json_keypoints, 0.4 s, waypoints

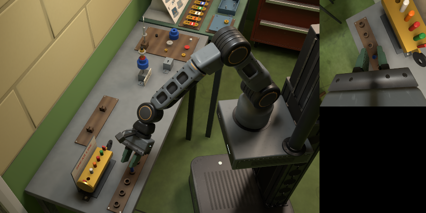R 573 213 89, 46 51 -73, 75 -67 0, 24. Base. Camera 524 850 1128, -6 -64 -76, -99 11 -1
{"arm": {"points": [518.2, 151.8, 177.0, 556.3, 227.7, 89.4, 589.4, 198.1, 89.4]}, "base": [0.0, 0.0, 0.000]}

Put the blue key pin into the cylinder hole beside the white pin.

{"arm": {"points": [517.0, 152.1, 175.4, 554.7, 228.1, 87.7, 588.0, 198.8, 87.7]}}
